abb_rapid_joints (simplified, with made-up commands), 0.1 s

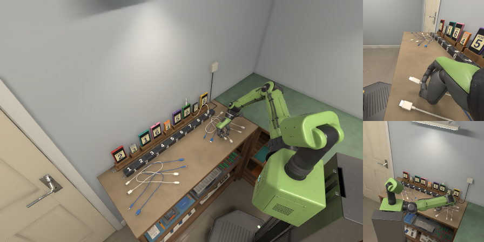R joints -55 107 83 52 90, 357 -404 33, -30 37 -88, 76 65 2, 0, tips 17 38 107, 20 52 108, 7 45 64, -10 43 57. Torso joints 688. Base. Camera 247 448 1041, 31 -62 -72, -91 -42 -3
MoveAbsJ [-55.2,107.3,83.4,52.4,90.2], v10, fine, tool0;
g_MoveTo 0.0;
Set_thumb [17.1,37.9,106.8];
Set_index [19.8,52.1,108.3];
Set_middle [6.6,44.7,63.9];
Set_ring [-9.9,42.5,57.0];
Set_torso [688.4];
Set_base [0.0,0.0,0.0];

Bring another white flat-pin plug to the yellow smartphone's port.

MoveAbsJ [-55.3,107.3,83.3,52.5,90.2], v10, fine, tool0;
Set_thumb [18.9,48.8,100.7];
Set_index [21.2,42.7,101.9];
Set_middle [6.6,44.6,63.3];
Set_ring [-9.9,42.7,56.4];
Set_torso [689.9];
